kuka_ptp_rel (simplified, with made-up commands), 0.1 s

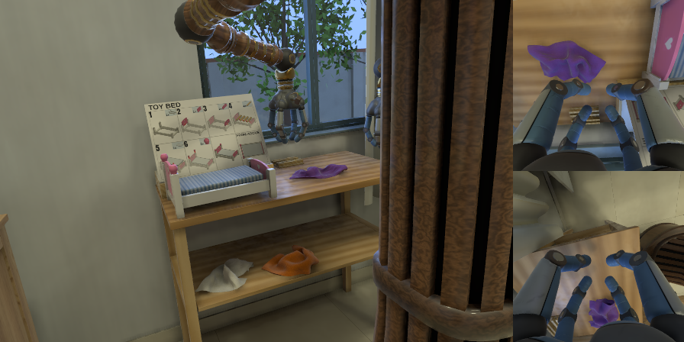R joints 70 77 -103 103 74 -81 -85, 624 -434 853, 0 0 -100, -51 86 0, 46, tips 0 -33 179, 33 0 179, 0 33 179, -32 0 179. L joints 11 88 -104 78 90 -76 17, 726 -70 912, 0 0 -100, -64 77 0, 46, tips 0 33 179, 33 0 179, 0 -33 179, -33 0 179. Torso joints 348. Base. Camera -445 514 1144, 90 -34 -26, -37 -92 -8

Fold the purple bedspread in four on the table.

R: PTP_REL {A1 -0.88, A2 -0.22, A3 0.00, A4 0.49, A5 -0.25, A6 -0.28, A7 0.49}
R: GRIP(45.9)
L: PTP_REL {A1 0.17, A2 -0.25, A3 -0.14, A4 0.54, A5 -0.37, A6 0.15, A7 -1.79}
L: GRIP(36.2)
L: SET_thumb({thumb_x 0.0, thumb_y -3.8, thumb_z -2.0})
L: SET_index({index_x -5.0, index_y 0.0, index_z -2.5})
L: SET_middle({middle_x 0.0, middle_y 5.6, middle_z -2.5})
L: SET_ring({ring_x 5.5, ring_y 0.0, ring_z -2.5})
